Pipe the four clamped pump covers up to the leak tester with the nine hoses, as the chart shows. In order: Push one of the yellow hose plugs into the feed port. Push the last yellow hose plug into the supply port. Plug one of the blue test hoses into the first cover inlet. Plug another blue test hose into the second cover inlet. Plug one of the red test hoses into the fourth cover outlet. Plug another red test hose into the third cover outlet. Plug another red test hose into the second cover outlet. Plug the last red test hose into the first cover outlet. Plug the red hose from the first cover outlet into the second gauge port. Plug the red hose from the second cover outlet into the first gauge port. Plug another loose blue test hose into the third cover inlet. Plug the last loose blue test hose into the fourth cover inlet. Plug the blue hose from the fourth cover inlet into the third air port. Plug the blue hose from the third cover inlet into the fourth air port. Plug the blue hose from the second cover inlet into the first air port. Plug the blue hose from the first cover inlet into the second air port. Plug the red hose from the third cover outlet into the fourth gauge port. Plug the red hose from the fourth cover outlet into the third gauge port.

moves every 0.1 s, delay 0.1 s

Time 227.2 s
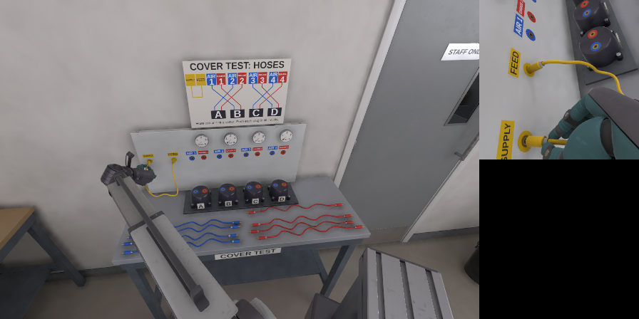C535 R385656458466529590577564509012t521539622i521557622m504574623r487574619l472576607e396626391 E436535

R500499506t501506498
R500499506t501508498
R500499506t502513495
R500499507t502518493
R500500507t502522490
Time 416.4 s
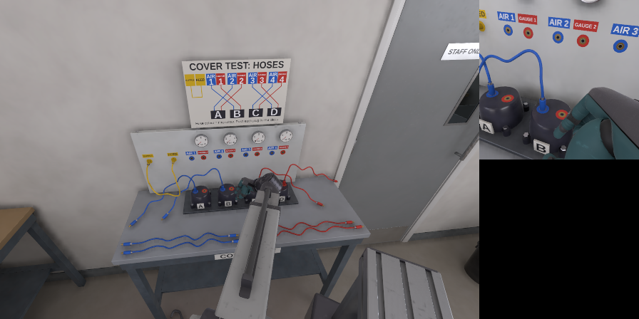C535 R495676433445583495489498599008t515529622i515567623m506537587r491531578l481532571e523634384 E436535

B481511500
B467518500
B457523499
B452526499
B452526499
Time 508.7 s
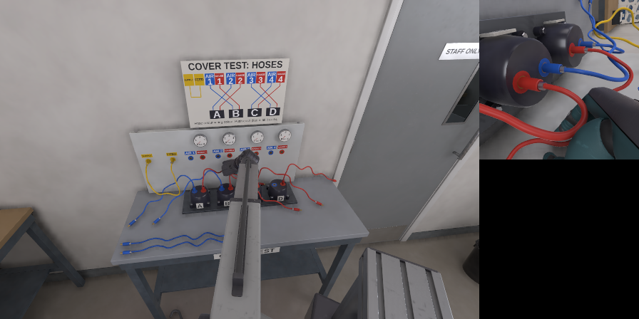C535 R487678477507570571403522488005t515531622i516565623m506536587r492531578l482532570e507632422 E436535

Rt505527490i505486497
hold
Ri502487496
Ri500490496
hold
Ri499488495
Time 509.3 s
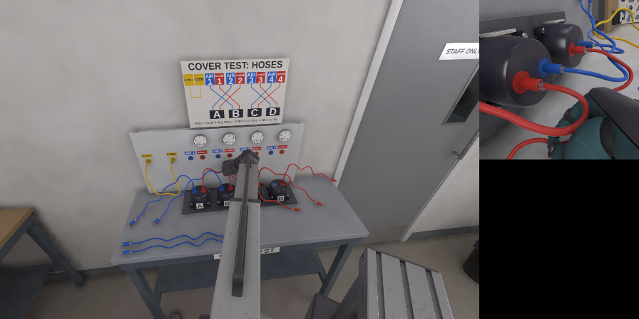C535 R487678477507570571403522488000t519547618i521557621m506537587r492531578l482532570e507632422 E436535

Ri499487495
Ri499487495
Ri499487494
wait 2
Ri499486493
Ri499485493
hold
R499501499t496484504i493514503
R499502499i493513503
R499502499501500500500
R499502499502500500500t499493501i498501500
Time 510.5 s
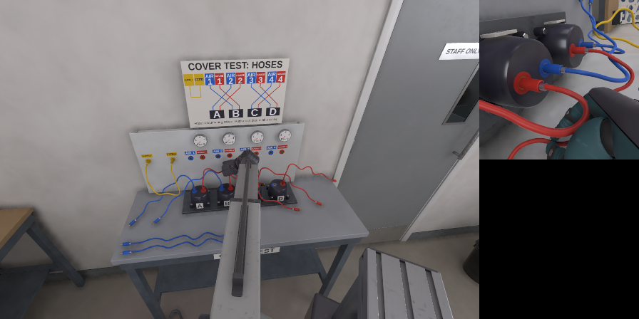C535 R487678476507570571403522488000t516538621i518564623m506536587r492531578l482532570e507633422 E436535

R499503498t500497500
R499503498501500500500
R499503499502499500500
R499503499
R499503498
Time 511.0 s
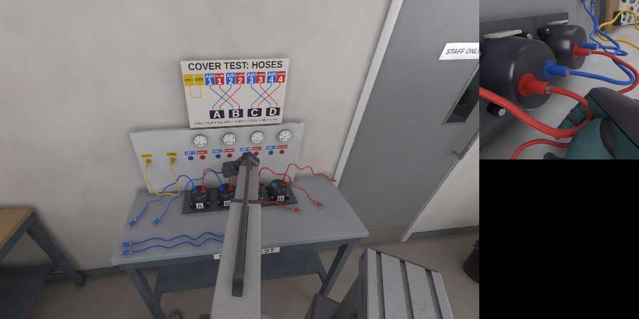C535 R487680476506569573403522488006t515530622i516565623m506536587r492531578l482532570e508634421 E436535

R499503498501500500500
R499505499502500500500
R500507501503500500500t501501500
R500509503504500500500
R501510505504500500500
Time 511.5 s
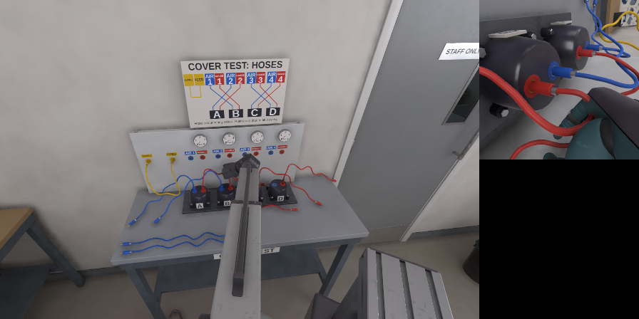C535 R487681476505567574403522488006t515530622i516565623m506536587r492531578l482532570e508636420 E436535

R500510506504500500500
R499509507
R498507505
hold
hold
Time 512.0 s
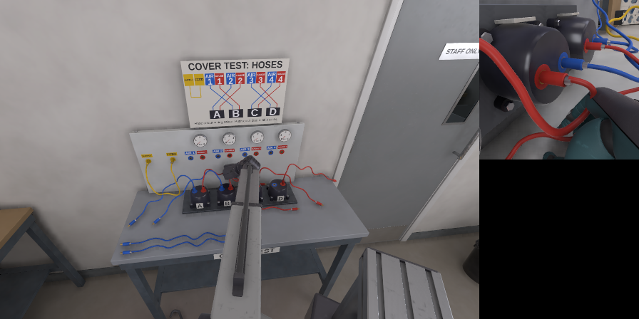C535 R488685479505566575403521488005t515531622i516565623m506536587r492531578l482532570e509640423 E436535

Rt499500500
hold
hold
hold
hold
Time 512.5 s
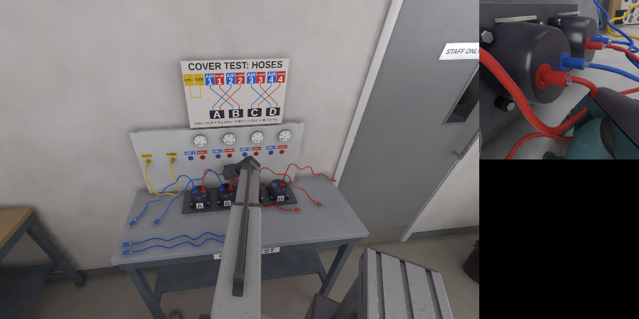C535 R488685479505566575403521488005t516531622i516565623m506536587r492531578l482532570e509640422 E436535

hold
hold
R497502500
R496502501
hold
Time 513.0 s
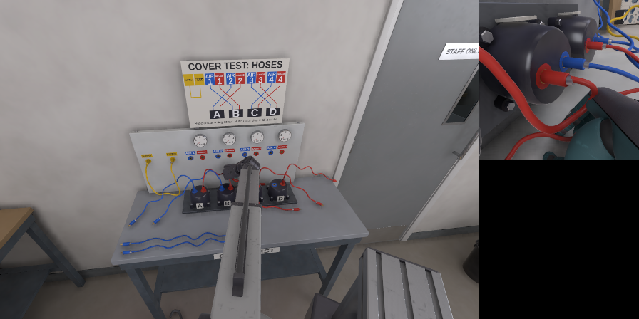C535 R488685479505566575403521488005t515531622i516565623m506536587r492531578l482532570e509640422 E436535

R498501501
Rt498500500
Rt497500500
Ri504497500
Ri505483495
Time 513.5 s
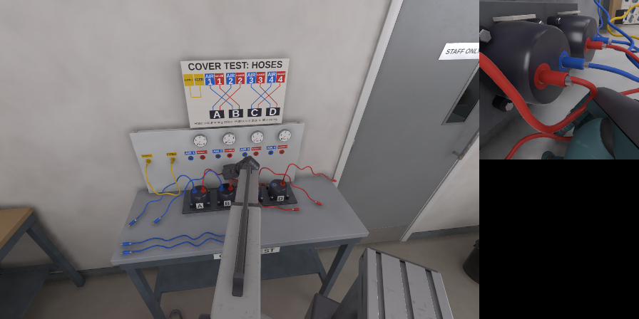C535 R487685479505565576403521488006t517530622i516565623m506536587r492531578l482532570e508640423 E436535

Rt499514499i504484496
Rt500519496i502487496
Ri500490495
Rt500511496i500493496
Rt500509497
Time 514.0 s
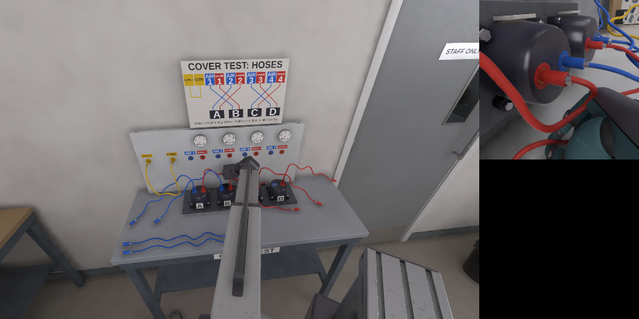C535 R487685480505565576403521488000t517541621i521551619m506536587r492531578l482532570e508640423 E436535

Ri499491495
Ri498490494
Ri498489494
Ri498489493
hold
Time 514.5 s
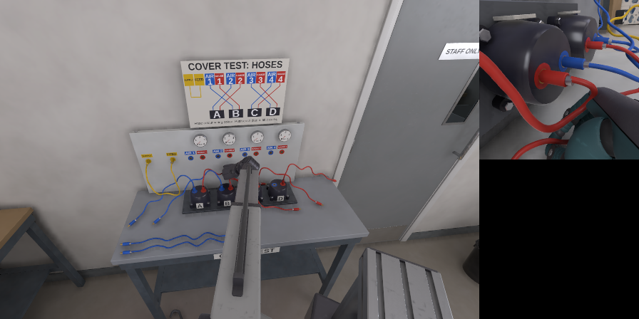C535 R487685479505565576403521488000t517541621i521550618m506537587r492531578l482532570e508640423 E436535

hold
hold
hold
hold
hold
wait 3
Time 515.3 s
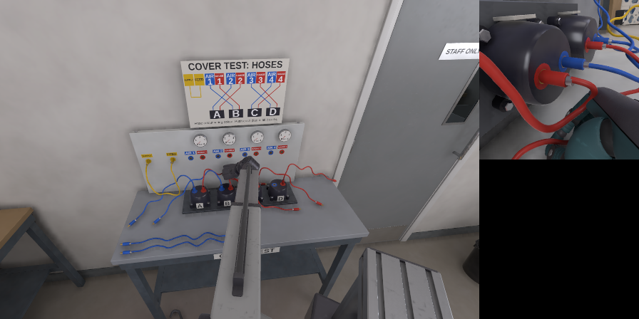C535 R487685479505565576403521488000t517541621i519550617m506537587r492531578l482532570e508640423 E436535

R499500500502500497500
R500498499502500496500
R500497498502500495500
R500497497502499495500
R500497497502499495500
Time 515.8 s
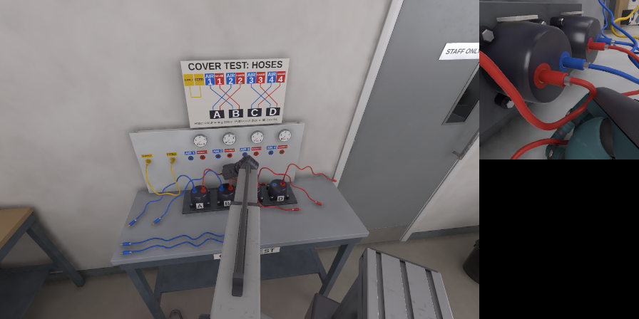C535 R488684479508564576404526488000t516540622i519549617m506537587r492531578l482532570e507639422 E436535

R500496497502500495500
R500496496502500494500
R500496496502500494500
R500496496502500495500
R499496497502500495500
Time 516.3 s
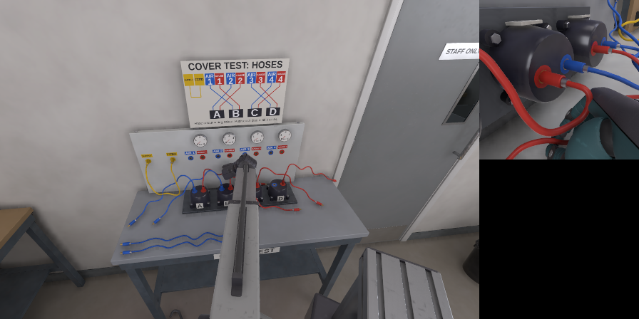C535 R489682477513562577407535488000t516540622i519549617m506537587r492531578l482532570e505636420 E436535

R500495497502500495500
R500495497501500495500
R500496497501500495500
R500496497501500495500
R500495497501500495500
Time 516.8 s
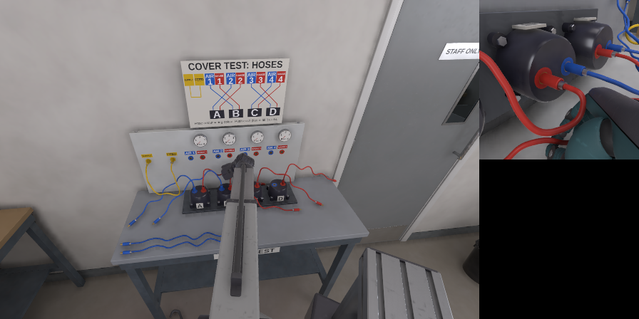C535 R489680476518559579410542489000t516540622i519549617m506537587r492531578l482532570e503634417 E436535

R500495497501500495500
R500496498501499495500
R500496498501499495500
R500495498500498494500
R499494497500498494500
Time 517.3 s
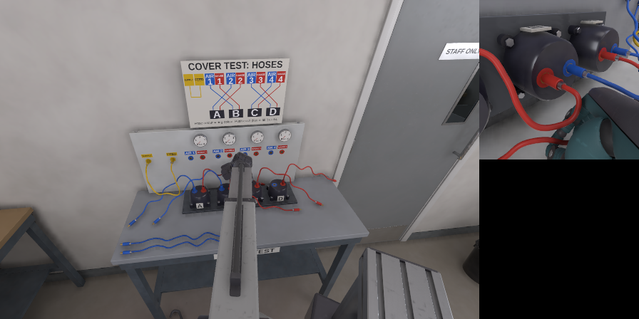C535 R490678475522556580414550489000t516540622i519549617m506537587r492531578l482532570e500631415 E436535

R500495498500497493500
R500495498499497493500
R500494498499497493500
R499494498499497494500
R499495498500497494500
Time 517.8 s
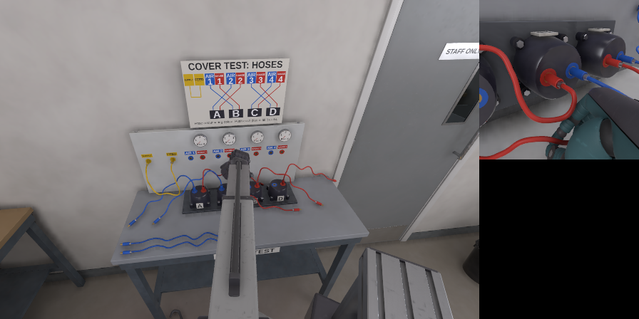C535 R491674474524554581422561483000t516540622i519549617m506537587r492531578l482532570e498628415 E436535

R499495498500497493500
R499495498499497493500
R499494498499497493500
R500494498499498493500
R500494498499498493500
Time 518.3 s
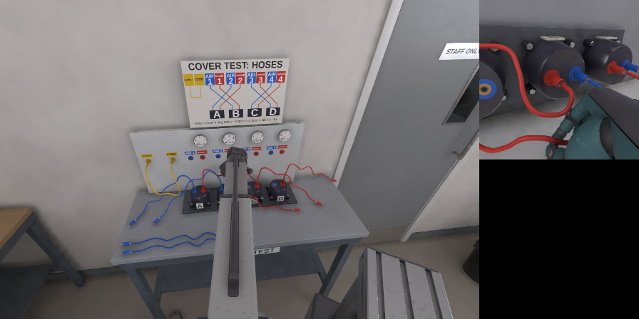C535 R491672473526552582431569478000t516540622i519549617m506537587r492531578l482532570e495624415 E436535

R500494498499497494500
R499495498499497494500
R499495498499497493500
R499495498499498493500
R499494498499498493500
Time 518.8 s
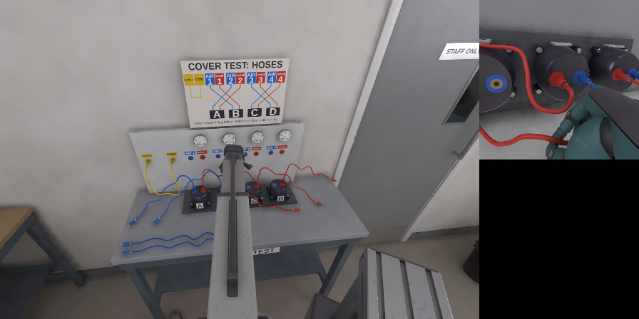C535 R492669472527550582440575474000t516540622i519549617m506537587r492531578l482532570e492621415 E436535

R500494498499498493500
R500494498499497493500
R500494498499497493500
R499494498499497493500
R499494498499498493500
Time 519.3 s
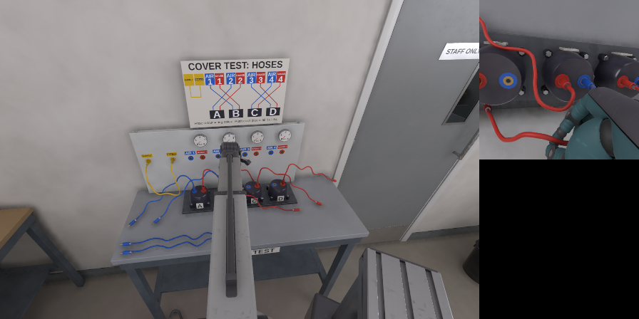C535 R492666471530548583452582470000t516540622i519549617m506537587r492531578l482532570e489619415 E436535

R498493498498498493500
R498493498498497493500
R498493498498497493500
R498492498498497493500
R498492499497497493500
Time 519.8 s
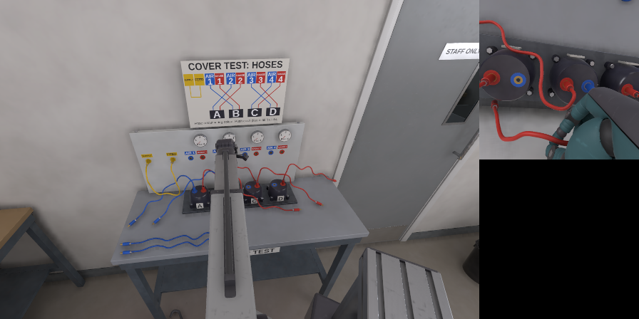C535 R492662470531547583464586465000t516540622i519549617m506537587r492531578l482532570e486615415 E436535

R498492499497497493500
R498492498497497493500
R498492498498497493500
R498493498498498492500
R498492498497498492500
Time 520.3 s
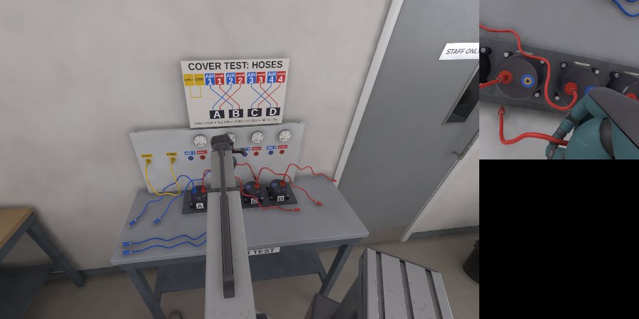C535 R492658469532547582477588459000t516540622i519549617m506537587r492531578l482532570e482612416 E436535

R498492498497498493500
R498492498497498493500
R497492498497498493500
R497492498497498493500
R498492498497498493500
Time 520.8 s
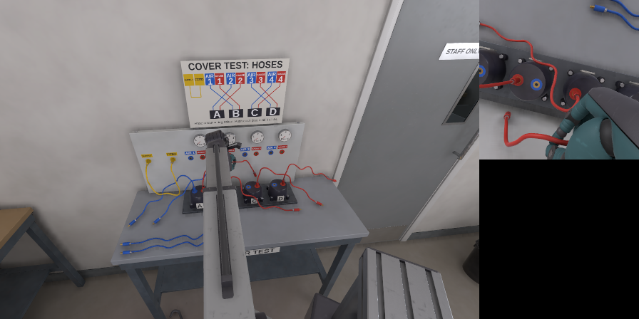C535 R492655468535547581488588454000t516540622i519549617m506537587r492531578l482532570e477609417 E436535

R498492498497498493500
R498493498497498493500
R498493498498498493500
hold
hold
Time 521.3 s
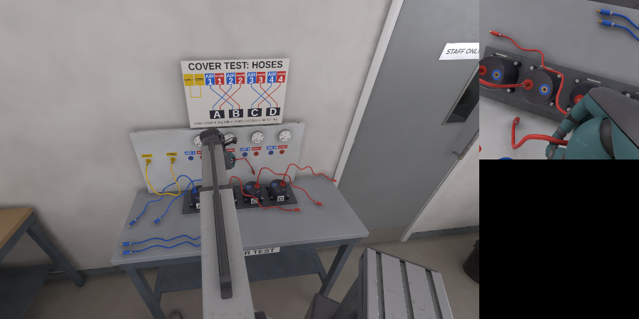C535 R491650467538547580502586449000t516540622i519549617m506537587r492531578l482532570e473607418 E436535

hold
hold
hold
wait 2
R495491496500500498500
R492481492500500497500
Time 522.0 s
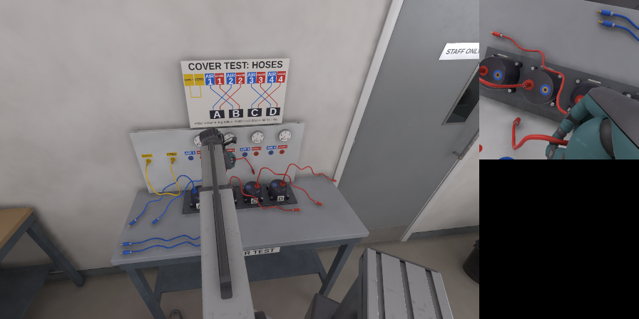C535 R491650467538547580502586449000t516540622i519549617m506537587r492531578l482532570e473606418 E436535

R490475489500500496500
R489473488500500496500
R489472488500500495500
R490473486500501495500
R492477480497501496500
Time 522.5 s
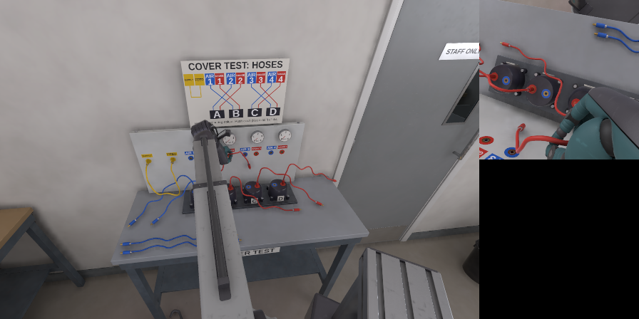C535 R487638462541544580507586449000t516540622i519549617m506537587r492531578l482532570e467597413 E436535

R496483473494502497500
R500490469492502498500
R502496466490503498500
R504499465488503498500
R506502466488503499500
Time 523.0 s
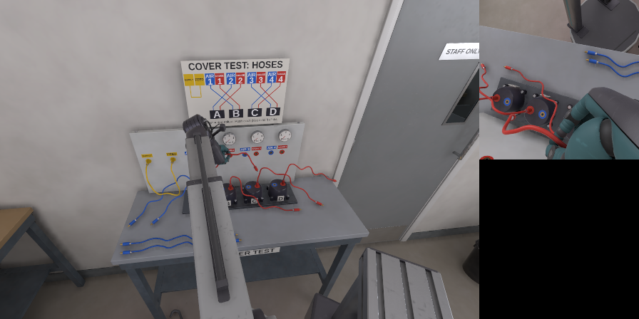C535 R486631447545551573510579440000t516540622i519549617m506537587r492531578l482532570e464590405 E436535

R510509470489503499500
R514516474490503500500
R517521478490503500500
R518523480491502501500
R519524481492502501500
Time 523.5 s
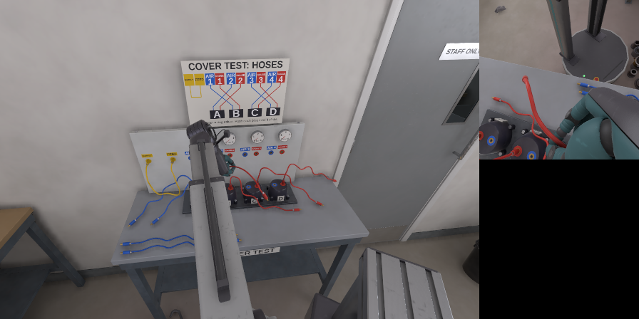C535 R492637431549563560507566425000t516540622i519549617m506537587r492531578l482532570e468594399 E436535

R519523481492502501500
R518523481491502501500
R517525483492502502500
R515527487493502501500
R512528492494502500500
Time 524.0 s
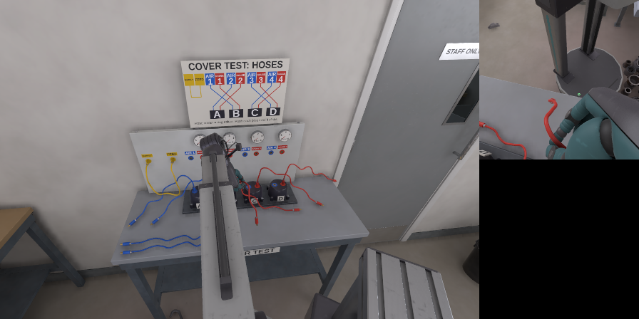C535 R502650421549572549504555416000t515540622i519549617m506537587r492531578l482532570e477604397 E436535

R509529496495501500500
R508530499496500500500
R507531501497500500500
R505531502497500501500
R502529501
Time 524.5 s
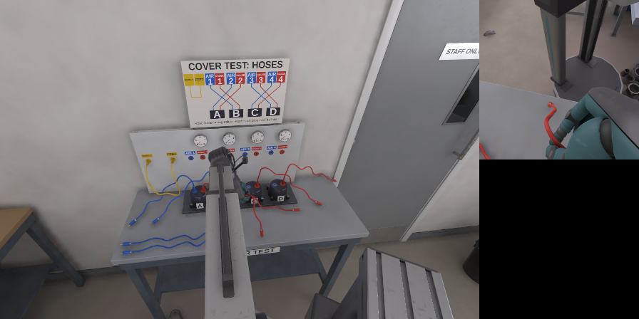C535 R508667419549576542502547412000t516540622i519549616m506537587r492531578l482532570e482618399 E436535

R499526501499499501500
R495523501499499501500
R493520502499499501500
R491519502500499501500
R490518501500498501500
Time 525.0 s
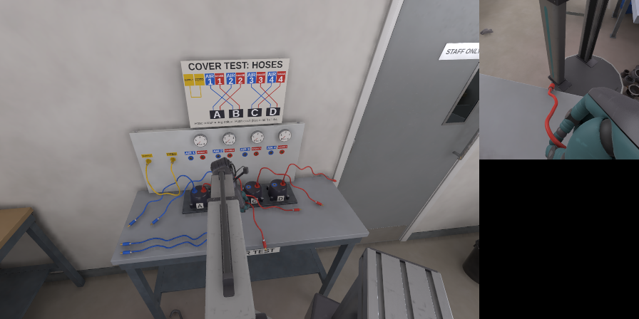C535 R507680420548578540502544410000t516540622i519549616m506537587r492531578l482532570e482629401 E436535

R490518501500498502500
R490518501
R490519501500499502500
R490518501
R490517501500499501500
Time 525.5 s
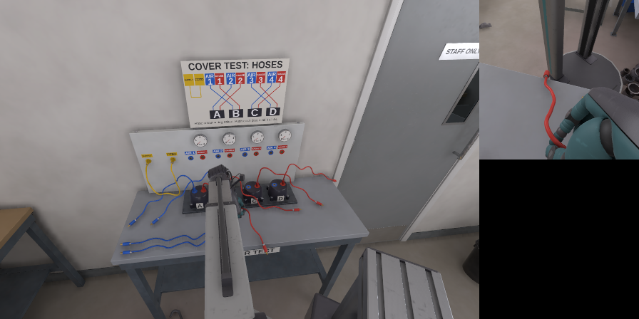C535 R503689420546579541503544410000t516540622i519549616m506537587r492531578l482532570e479637401 E436535

R491515501500498501500
R494509501
hold
hold
hold
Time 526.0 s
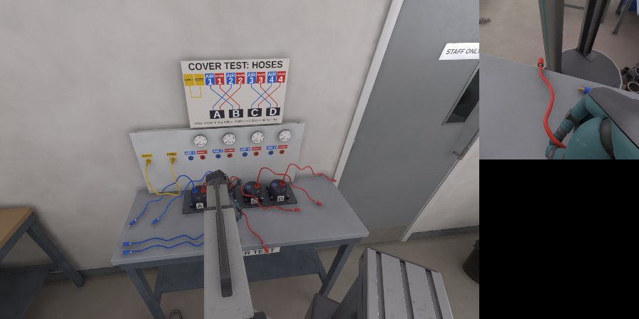C535 R499696421543580542505544411000t516540622i519549616m506537587r492531578l482532570e477641401 E436535

R500490501501500500500
R501480502502500500500
R502473503503500500500
R502471504503499499500
R503470505503499499500
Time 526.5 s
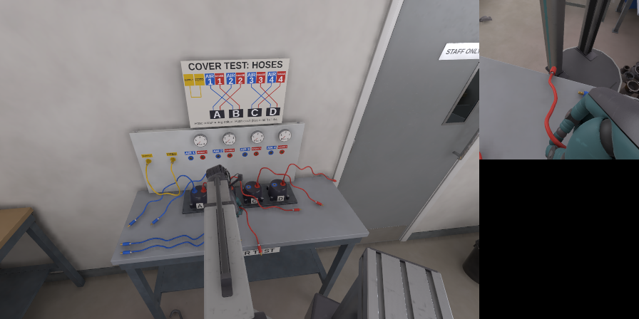C535 R500688422543579544505547412000t516540622i519549616m506537587r492531578l482532570e478635400 E436535

R504472507504499499500
R507477512504499501500
R509484518504498502500
R512493524504497503500
R513499526504497503500
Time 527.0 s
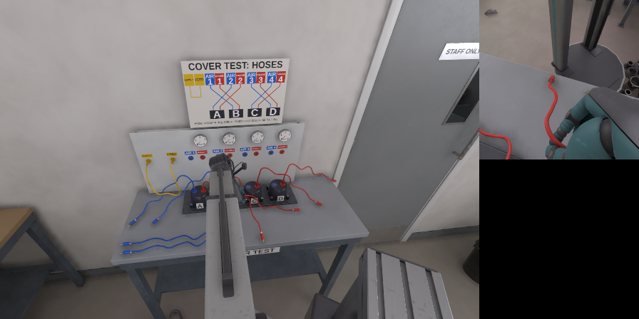C535 R504676427541576550506552415000t516540622i519549616m506537587r492531578l482532570e481624402 E436535

R511505525503497504500
R508510521503497504500
R503514514502498503500
R499517506501499502500
R495518501500499502500
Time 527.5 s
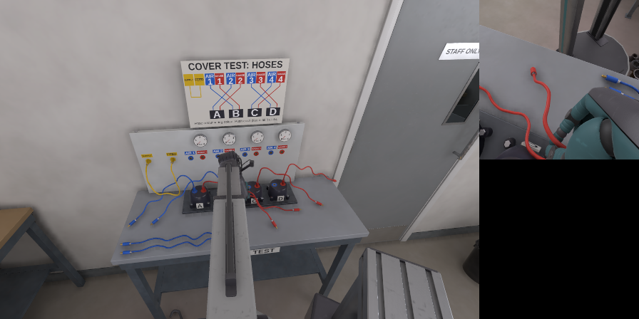C535 R509681439533576556506557418000t516540622i519549616m506537587r492531578l482532570e488626409 E436535

R494518499500500502500
R494518499500500502500
R495516499500500502500
R497509500
R498503500
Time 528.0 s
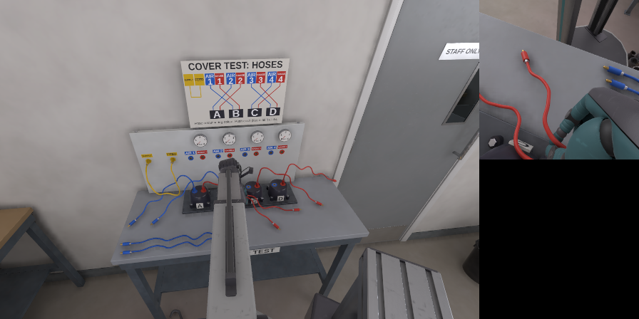C535 R506689439530577556504557418000t516540622i519549616m506537587r492531578l482532570e488633409 E436535

hold
hold
R502493504
R505486509
R506483512
R506482512
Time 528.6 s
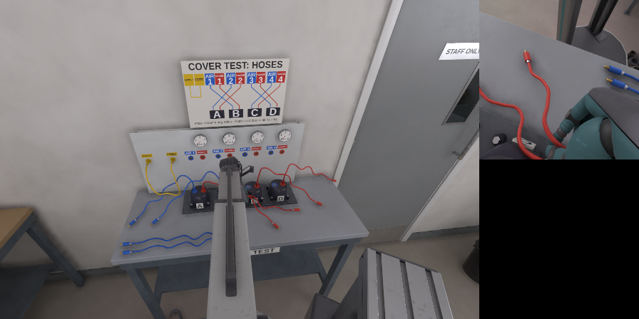C535 R507688441530577556504557418000t516540622i519549616m506537587r492531578l482532570e489632411 E436535

R505482512500500500500
R503483512500500501500
R500484512500500502500
R498485511500500502500
R496486510500500502500
